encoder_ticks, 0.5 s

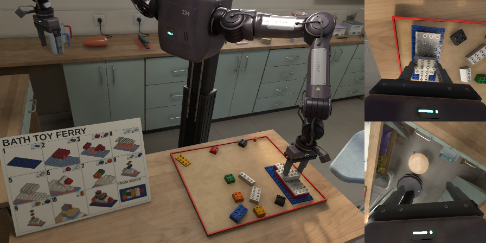R joints -34 140 25 90 -68 40 124, 512 -370 362, 0 0 -100, 0 -100 0, 110. L joints 51 108 -98 90 -44 11 -50, 188 638 77, 0 0 -100, 82 -58 0, 57. Torso joints 850. Base. Camera 1053 685 779, -68 -46 -57, -60 79 8
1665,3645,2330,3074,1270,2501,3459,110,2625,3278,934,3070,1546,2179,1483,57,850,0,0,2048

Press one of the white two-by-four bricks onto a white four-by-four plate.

1661,3653,2335,3070,1269,2505,3464,110,2617,3240,909,3035,1577,2187,1489,51,849,0,0,2048
